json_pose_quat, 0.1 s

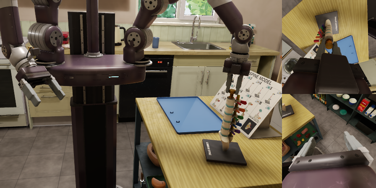R 298 -164 303, 58 53 -62, 74 -65 13, 94. L 291 534 300, 0 0 -100, -66 -75 0, 26. Base. Camera 1101 -48 627, -90 23 -36, 22 97 4
{"right": {"position": [0.298, -0.164, 0.303], "rotation": [0.123, -0.808, -0.397, -0.417], "gripper": 0.094}, "left": {"position": [0.291, 0.534, 0.300], "rotation": [0.001, 0.936, -0.352, 0.000], "gripper": 0.026}, "base": [0.000, 0.000, 0.000]}

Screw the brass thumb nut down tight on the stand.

{"right": {"rotation": [0.123, -0.808, -0.397, -0.418]}, "left": {"position": [0.291, 0.534, 0.301], "rotation": [0.001, 0.953, -0.302, 0.000], "gripper": 0.036}}
